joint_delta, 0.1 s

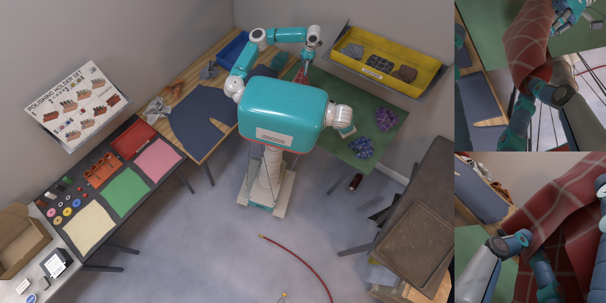R joints 21 22 -38 63 140 -73 -24, 386 -62 944, -8 98 18, 100 8 -1, 0, tips 0 -7 125, 75 0 122, 0 5 127, -75 0 122. L joints 101 18 -65 81 -81 100 7, 401 -44 1216, 0 1 -100, 20 -98 -1, 0, tips 0 7 125, 75 0 122, 0 -1 126, -83 0 119. Torso joints 578. Base. Camera -792 -85 2350, 40 22 -89, 35 -93 -8

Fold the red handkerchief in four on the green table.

R483517501558486567531500t500517490i501500500m500475486r499500500 L495515505530505500507500t500483490i500500500m500523487r498500498 B500500500
